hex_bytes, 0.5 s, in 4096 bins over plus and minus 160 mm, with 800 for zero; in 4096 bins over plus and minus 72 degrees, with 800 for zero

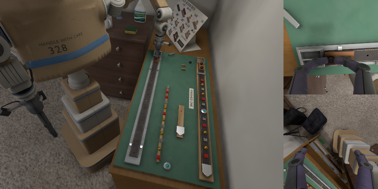R -334 543 325, 1 100 0, -65 0 76, 126, tips 0 -74 146, 0 74 147. L 145 722 982, 0 100 0, -22 0 -98, 12, tips 0 15 130, 0 -14 131. Base. Camera 757, 3 76 65, 100 -4 0

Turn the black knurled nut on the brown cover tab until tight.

8047FC8028008008000008008008008008008008078018048017FCA94FFD8008108178007E2817800800800
